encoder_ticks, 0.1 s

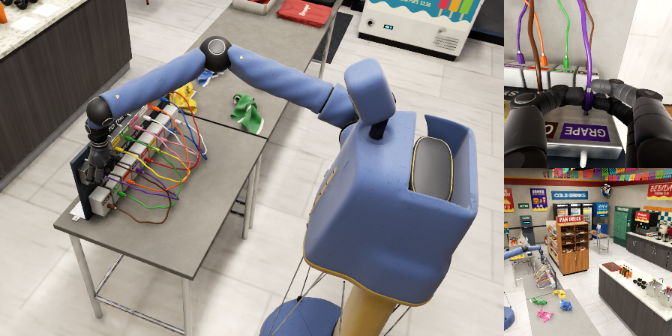R joints 105 2 -121 63 -68 24 62, 960 56 226, 5 0 -100, 1 100 0, 8, tips 0 -16 157, 15 12 159, -15 16 160. Torso joints 761. Base. Camera 150 1082 1547, 16 -69 -71, -95 -30 8
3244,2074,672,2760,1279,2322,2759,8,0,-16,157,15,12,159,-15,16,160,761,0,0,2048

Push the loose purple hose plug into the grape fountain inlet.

3245,2072,670,2758,1280,2319,2758,0,0,5,142,15,-6,148,-15,-5,147,761,0,0,2048
